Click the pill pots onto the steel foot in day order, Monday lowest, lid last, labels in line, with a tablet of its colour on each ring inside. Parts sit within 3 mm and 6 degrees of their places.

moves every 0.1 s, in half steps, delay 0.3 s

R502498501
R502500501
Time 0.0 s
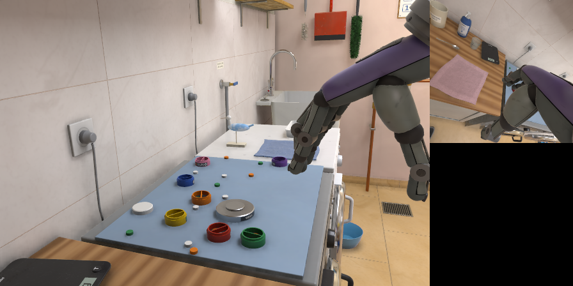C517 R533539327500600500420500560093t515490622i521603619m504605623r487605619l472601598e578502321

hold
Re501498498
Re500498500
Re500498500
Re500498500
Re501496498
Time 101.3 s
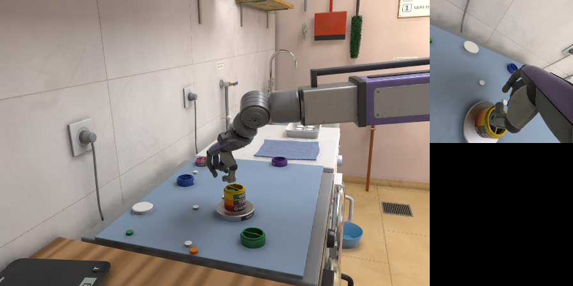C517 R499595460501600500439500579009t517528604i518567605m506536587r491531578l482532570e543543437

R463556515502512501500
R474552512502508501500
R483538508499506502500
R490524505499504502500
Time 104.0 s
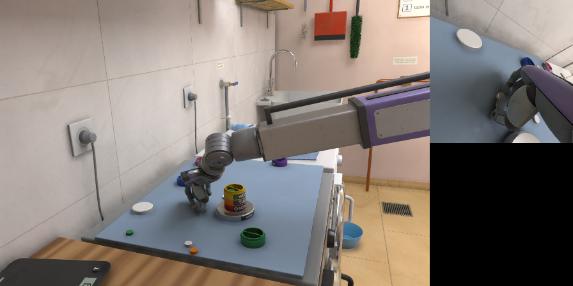C517 R485618466500600500451500587002t517534604i518564605m506536587r491531578l482532570e526563439

R504500498r500499496l501499497
R504496498m500499496r500499496
R505482499l501500498
R509466501500498500500r500500497
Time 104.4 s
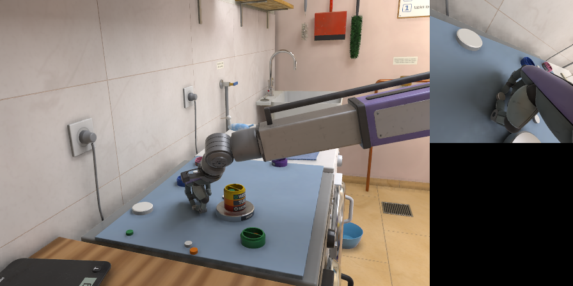C517 R485618466500600500451500587001t517533603i518564604m507535584r491530575l482531568e526563439

R517448499500496500500t500501500i500499500
R525434497500494500500
R536428494500492500500m500500499
R547428491500488500500t500502499i500498500
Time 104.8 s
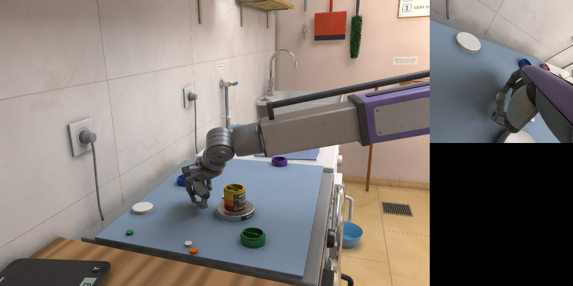C517 R486612465500600500450500586001t517533604i518563604m507535581r492530573l482531565e528557439

R561440488500486500500
R574462486500482500500
R578482487500480500500
R574498486500482500500
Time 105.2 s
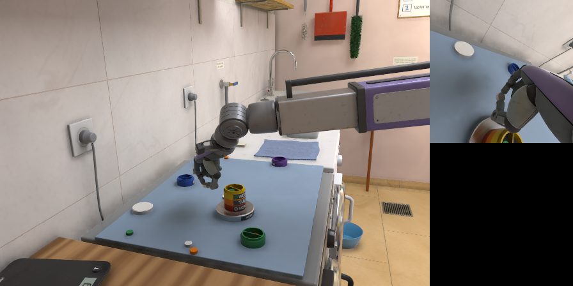C517 R496598463500600500443500582000t517533604i518563605m507535580r492530573l482531565e540545438

R560504490500486500500
R541506494498490499500
R523502497
R510500499500498500500
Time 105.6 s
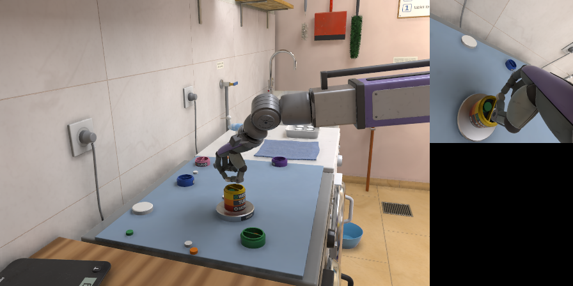C517 R511596460500600501433499574000t517533604i518563605m507535580r492530573l482531565e557544437

hold
hold
hold
R503502502
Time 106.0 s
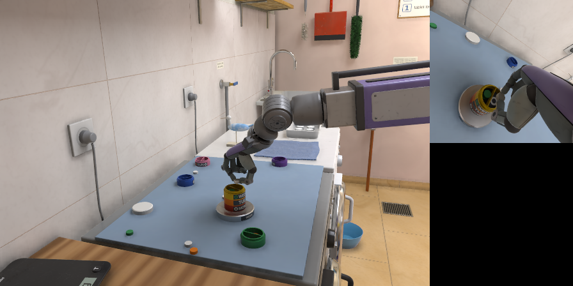C517 R514597460500600500431500572000t517533604i518563605m507535580r492530573l482531565e560544437

R502506504
R502508504
R502508504497500501500
R503508502
hold
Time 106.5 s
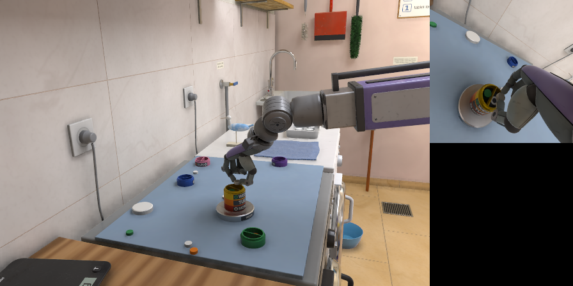C517 R514598460500600500431500572000t517533604i518563605m507535580r492530573l482531565e560545438

R503502499
R502500501
hold
hold
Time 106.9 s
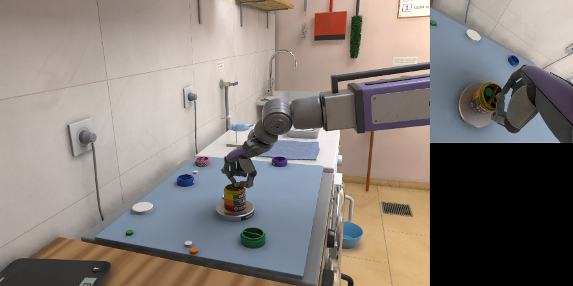C517 R514600460500600499431501572000t517533604i518563605m507535580r492530573l482531565e560546438

Rt500501500
Ri500499500r500500499
Rt500499500i500501500r500500501
Rr499500500
Rt500499500i500501500r500500499
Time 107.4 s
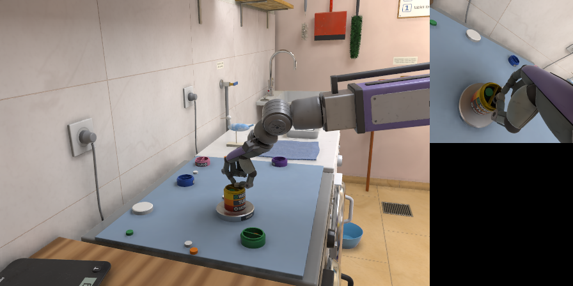C517 R514600460500600499431501572000t517533604i518563605m507535580r492530573l482531565e560546438

Rt500498500i500501500r500500499
Ri500502500
R502490501m500501502r500500501l500500502
R502482501m500501503r500500502
